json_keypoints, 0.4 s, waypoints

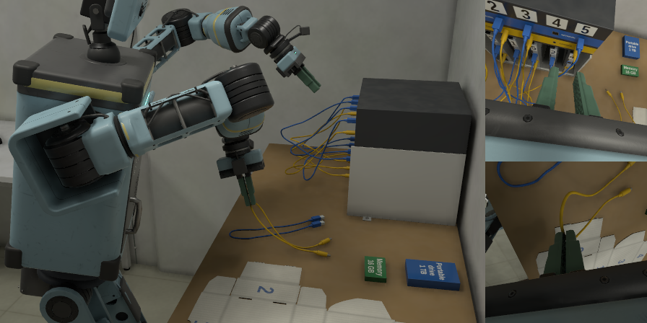R 357 37 988, 21 -27 -94, 96 -10 25, 3. L 559 297 1208, 68 -21 -71, -29 -96 0, 22. Base. Camera 279 -1239 1632, 4 92 -39, 100 -5 -2
{"right": {"points": [331.0, 69.6, 1100.1, 345.6, 37.9, 984.7, 367.5, 35.8, 990.3]}, "left": {"points": [478.3, 321.5, 1293.3, 553.3, 276.6, 1208.4, 565.5, 316.7, 1208.4]}, "base": [0.0, 0.0, 0.000]}

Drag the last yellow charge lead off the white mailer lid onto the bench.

{"right": {"points": [277.4, 74.9, 1026.9, 283.0, 44.1, 910.6, 302.6, 42.2, 913.8]}, "left": {"points": [477.9, 321.4, 1294.2, 553.0, 276.5, 1209.5, 565.3, 316.5, 1209.5]}}
